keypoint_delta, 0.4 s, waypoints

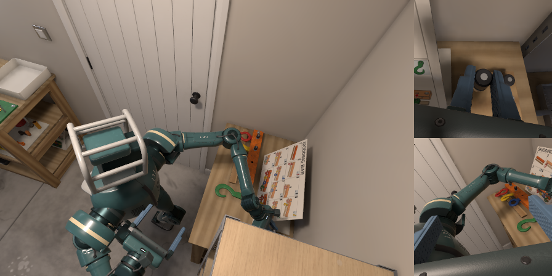R -73 719 182, 46 20 86, 85 18 -50, 110. L 381 1080 236, 63 67 -39, -53 0 -85, 21. Base. Camera 2063, 6 83 56, 100 -7 0

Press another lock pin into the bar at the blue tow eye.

R500499500 L444491566511500517489500482 B499500500
